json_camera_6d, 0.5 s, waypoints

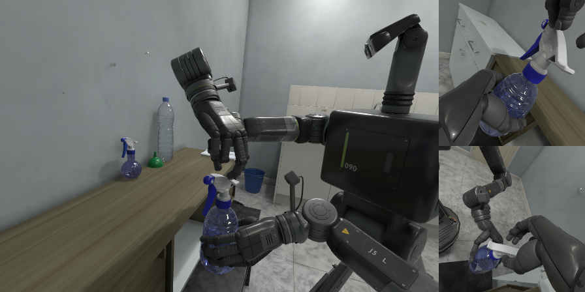R 13 46 435, -5 96 26, 67 23 -71, 30, tips 15 25 124, 24 70 126, 6 69 125, -10 40 66, -21 39 59. L -5 197 480, -79 19 59, 56 -16 81, 66, tips 17 -7 124, 21 -87 125, 4 -90 125, -12 -93 122, -28 -90 109. Camera 385, 7 -97 -24
{"right": {"position": [0.013, 0.046, 0.435], "rotation": [0.744, -0.137, 0.654, 0.666, 0.225, -0.711], "gripper": 0.030, "thumb": [0.015, 0.025, 0.124], "index": [0.024, 0.070, 0.126], "middle": [0.006, 0.069, 0.125], "ring": [-0.010, 0.040, 0.066], "little": [-0.021, 0.039, 0.059]}, "left": {"position": [-0.005, 0.197, 0.480], "rotation": [-0.245, -0.969, -0.021, 0.564, -0.160, 0.810], "gripper": 0.066, "thumb": [0.017, -0.007, 0.124], "index": [0.021, -0.087, 0.125], "middle": [0.004, -0.090, 0.125], "ring": [-0.012, -0.093, 0.122], "little": [-0.028, -0.090, 0.109]}}

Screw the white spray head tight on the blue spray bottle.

{"right": {"position": [0.012, 0.071, 0.441], "rotation": [0.740, -0.133, 0.659, 0.670, 0.226, -0.707], "gripper": 0.032, "thumb": [0.015, 0.023, 0.124], "index": [0.023, 0.070, 0.125], "middle": [0.006, 0.069, 0.125], "ring": [-0.010, 0.040, 0.066], "little": [-0.021, 0.040, 0.059]}, "left": {"position": [-0.005, 0.197, 0.481], "rotation": [-0.246, -0.969, -0.019, 0.563, -0.159, 0.811], "gripper": 0.051, "thumb": [0.018, -0.051, 0.114], "index": [0.020, -0.062, 0.122], "middle": [0.004, -0.075, 0.123], "ring": [-0.012, -0.087, 0.122], "little": [-0.027, -0.089, 0.109]}}
